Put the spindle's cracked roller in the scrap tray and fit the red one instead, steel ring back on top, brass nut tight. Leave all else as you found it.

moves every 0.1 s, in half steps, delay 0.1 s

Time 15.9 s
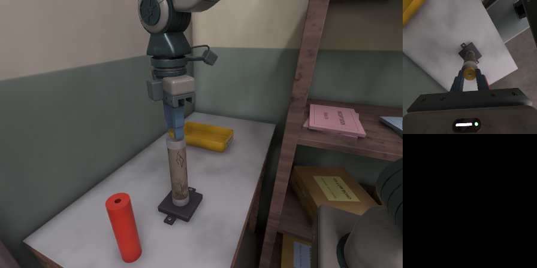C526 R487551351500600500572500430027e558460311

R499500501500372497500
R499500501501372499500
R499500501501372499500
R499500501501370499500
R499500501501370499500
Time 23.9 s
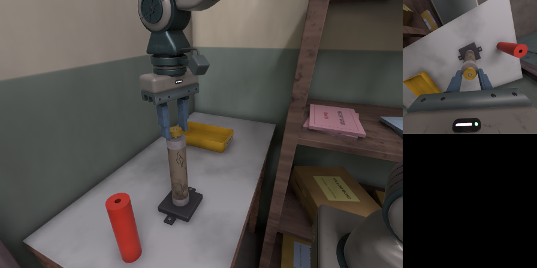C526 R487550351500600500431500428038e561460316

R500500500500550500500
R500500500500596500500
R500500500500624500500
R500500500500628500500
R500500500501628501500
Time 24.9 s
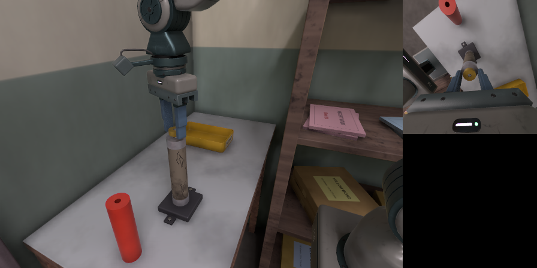C526 R487550351500600500453500588038e560460314

R500500500500630500500
R500500500501628501500
R501500501501628501500
R501500501499628501500
R500500500499628501500
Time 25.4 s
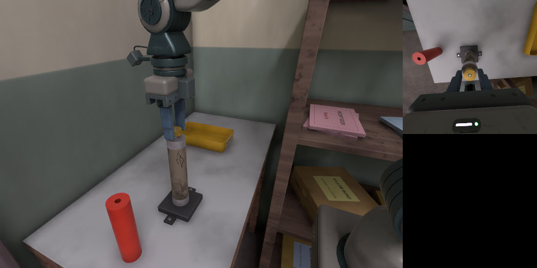C526 R487550351500600501550499587038e559460313

R500500500499628501500
R500500500500628500500
R500500500500628500500
R500500500501628501500
R500500500501628501500
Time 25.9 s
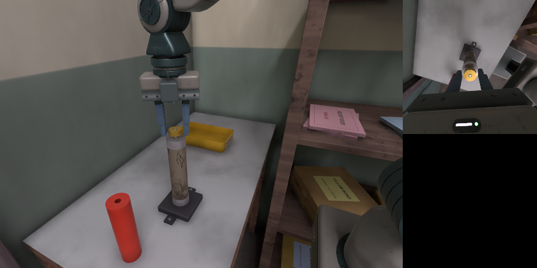C526 R487550351500600500598500482038e558460311

R500500500500628503500
R500502500499628501500
R500500500499628501500
R500500500500622500479
R500500500500580500500
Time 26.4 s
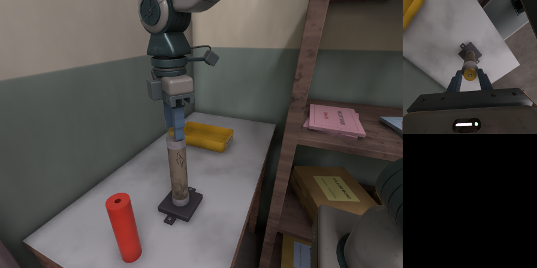C526 R487551351500600500528500404030e557460310

hold
hold
R500500500501492501500
R500500500500454500500
R500500500500410500500
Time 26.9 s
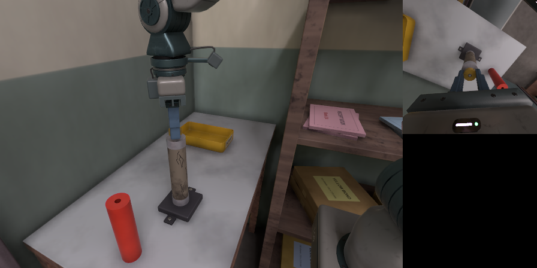C526 R487551351500600500526500403027e557460310

R500500500500386500500
R500500500501380499500
R500500500501380499500
R499500501501380499500
R499500501501380499500
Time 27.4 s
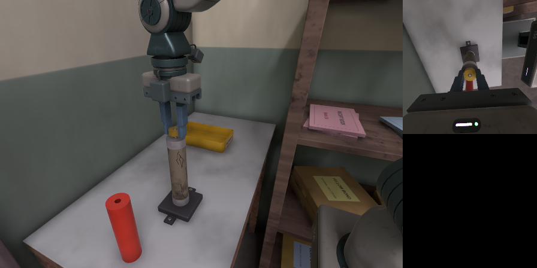C526 R487551351500600500596500471027e558460311

R499500501501378499500
R499500501501378499500
R499500501501380499500
R499500501501380499500
R499500501501380499500
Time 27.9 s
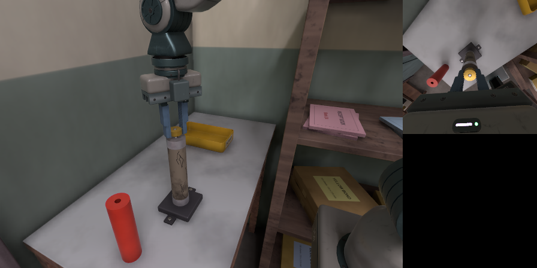C526 R487550351500600499572501569027e559460313

R499500501501378499500
R499500501501378499500
R499500501503380500500
R499500501503380500500
R499500501503380500500
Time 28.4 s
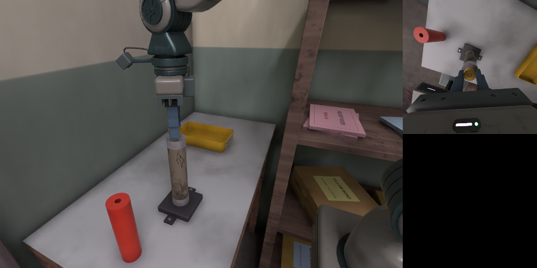C526 R487550351500600499476501597027e559460314

R499500501503380500500
R497500500503380500500
R497500500503378500500
R497500500503378500500
R497500500501380501500
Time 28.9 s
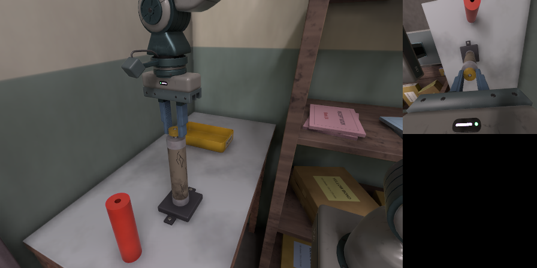C526 R487550351501600500404501527027e560460315

R500498500501378501500
R500496500501376501500
R500494500500376500500
R500494500501384499500
R500496500500422500500
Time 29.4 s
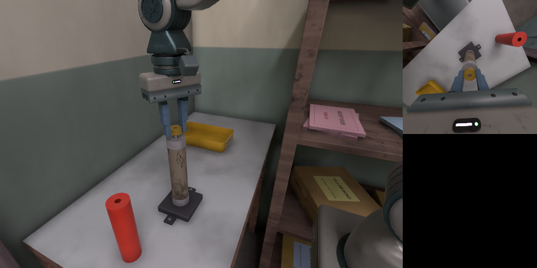C526 R487550351500600500423500436027e561460316

R500498500500468500500
hold
hold
hold
R500480500
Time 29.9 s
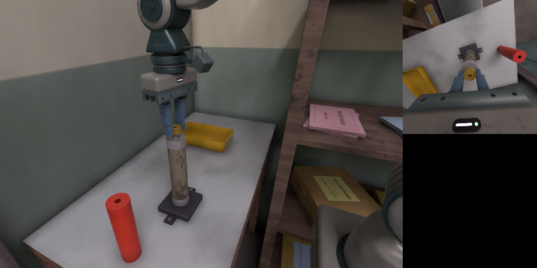C526 R487549351500600500440500420027e561460316

R501462501500502500500
R507454510500512500500
R515464525500526500500
R527496544500538500500
R538532560500546500500
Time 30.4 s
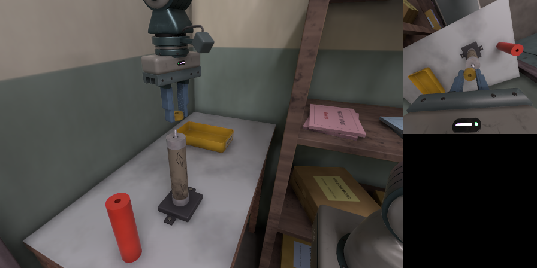C526 R489542356500600500428500430027e564460315

R542564564500552500500
R540578562500556500500
R536586558500556500500
R533590553500556500500
R531592548501556501500
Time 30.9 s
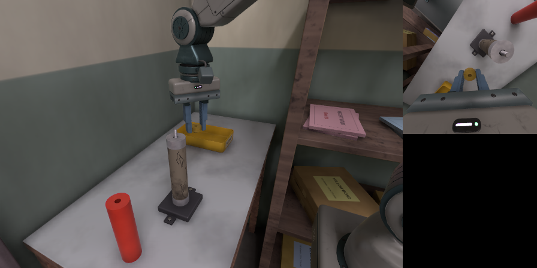C526 R498559369500600500406500467027e561461321

R528594543501558501500
R524598539500558500500
R521602533500556500500
R517604526501556499500
R512598519503554500500
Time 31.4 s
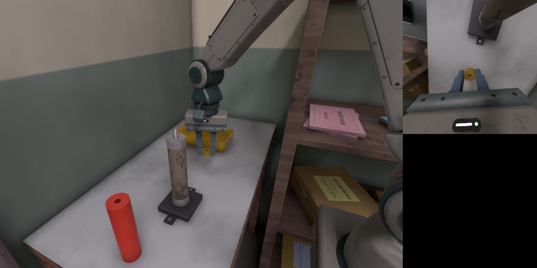C526 R505587380500600500402500522027e550469335

R508584512501544501500
R506564505501532501500
R503542503500518500500
R500528500
R500520500
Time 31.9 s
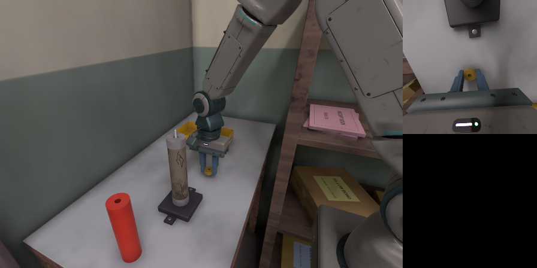C526 R506602382501600500411500545027e543475341

R501516499
hold
hold
R500502500500500500500
R500500500500500500519
hold
